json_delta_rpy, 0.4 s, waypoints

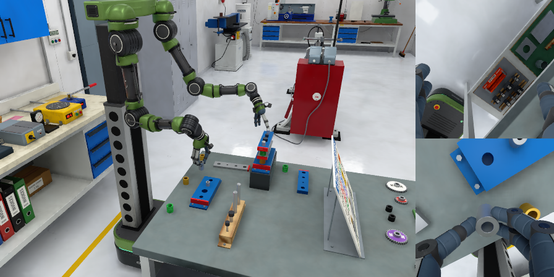R 466 -261 958, 2 -3 -100, -44 -90 2, 16, tips 0 -16 145, 12 16 146, -12 18 147. L 693 225 980, 24 -3 -97, 58 -80 17, 126, tips 0 75 145, 12 -74 147, -12 -74 147. Base. Camera 943 -1575 1760, -29 85 -43, 95 31 -1

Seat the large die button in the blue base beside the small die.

{"right": {"position": {"x": 39.4, "y": -96.1, "z": 3.0}, "rotation": {"roll": -5.1, "pitch": -7.3, "yaw": -5.8}, "grip": 0.01, "thumb": {"thumb_x": 0.0, "thumb_y": 17.7, "thumb_z": -7.8}, "index": {"index_x": 0.0, "index_y": -13.7, "index_z": -5.0}, "middle": {"middle_x": 0.0, "middle_y": -16.8, "middle_z": -6.0}}, "left": {"position": {"x": -0.2, "y": 0.0, "z": 0.0}}, "base": {"forward": 0.1, "left": -0.1, "turn_left": 0.0}}
